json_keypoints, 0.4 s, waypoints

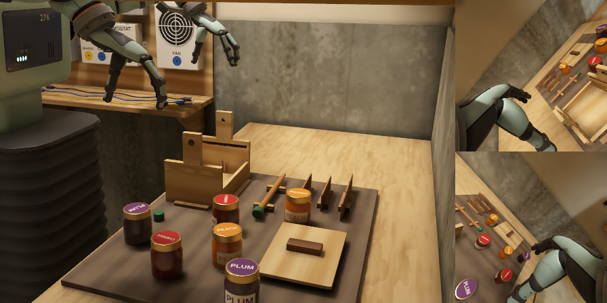R 505 -258 1095, 0 0 -100, 100 0 0, 81, tips 13 -10 103, 18 89 104, 3 90 105. L 474 150 1095, 0 0 -100, -100 0 0, 81, tips 13 10 103, 18 -89 104, 3 -90 105. Base. Camera 913 -912 1272, -33 88 -33, 94 35 0
{"right": {"points": [505.2, -257.8, 1214.7, 455.0, -257.6, 1094.7, 555.6, -257.7, 1094.7], "thumb": [12.6, -10.3, 103.3], "index": [17.8, 89.0, 104.3], "middle": [3.4, 89.6, 105.3]}, "left": {"points": [474.3, 150.3, 1214.8, 424.1, 150.4, 1094.8, 524.7, 150.5, 1094.9], "thumb": [12.7, 10.3, 103.3], "index": [17.8, -89.0, 104.3], "middle": [3.4, -89.5, 105.2]}, "base": [0.0, 0.0, 0.000]}

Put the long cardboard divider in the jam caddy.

{"right": {"points": [510.0, -256.1, 1213.7, 459.5, -255.9, 1093.8, 560.1, -256.0, 1093.6]}, "left": {"points": [479.3, 152.0, 1213.0, 428.8, 152.0, 1093.1, 529.4, 152.1, 1092.9]}, "base": [93.7, 35.1, -0.059]}
